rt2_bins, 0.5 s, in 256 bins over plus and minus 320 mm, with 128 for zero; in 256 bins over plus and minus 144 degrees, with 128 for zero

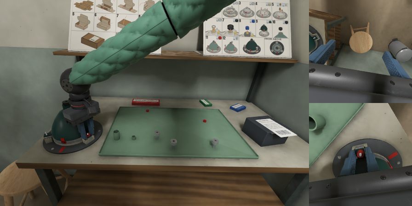R 694 27 44, 0 0 -100, -87 49 0, 23. L 571 438 296, 0 0 -100, 0 100 0, 110. Base. Camera 256 -224 401, 90 -1 -44, 1 -100 3

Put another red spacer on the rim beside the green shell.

0 131 119 142 128 128 126 202 128 128 128 128 128 128 0 128 128 128
